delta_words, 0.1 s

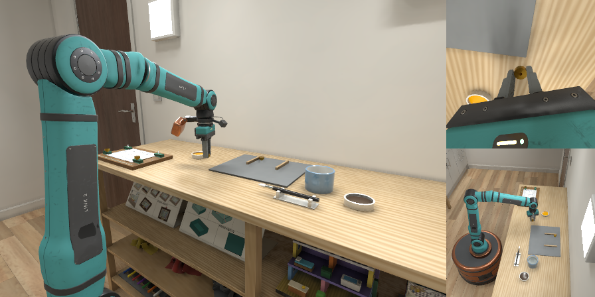R -75 271 1042, 1 100 0, -28 0 -96, 25. Base. Camera 1180, 0 23 97, 100 2 0

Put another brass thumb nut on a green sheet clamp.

R left 56 up 3 away 40 ccw 12 tipleft 1 close 25 B500500500
